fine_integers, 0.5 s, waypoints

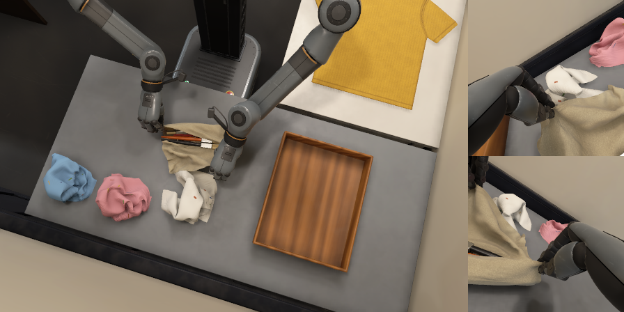R 554 19 73, 27 14 -95, 96 0 28, 0, tips 15 40 124, 24 49 125, 6 49 125, -13 47 121. L 637 237 99, 21 -17 -96, -98 -2 -21, 0, tips 16 -39 124, 24 -51 125, 6 -47 125, -13 -48 121. Base. Camera 787 349 1165, -19 -6 -98, -30 95 0
55426,1950,7277,21054,21501,4484,0,1483,3981,12425,2366,4925,12455,560,4865,12499,-1259,4737,12123,63672,23689,9950,-21779,21782,-4192,0,1649,-3850,12422,2379,-5082,12498,560,-4711,12466,-1264,-4793,12105,0,0,0

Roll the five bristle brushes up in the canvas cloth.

55429,1951,7272,21058,21499,4488,0,2020,6946,11104,2277,3257,11693,560,3941,11987,-1270,4811,12120,63679,23681,9931,-21777,21788,-4191,0,2047,-6769,11103,2184,-3234,11621,560,-3950,12049,-1313,-4835,12101,-7,1,1
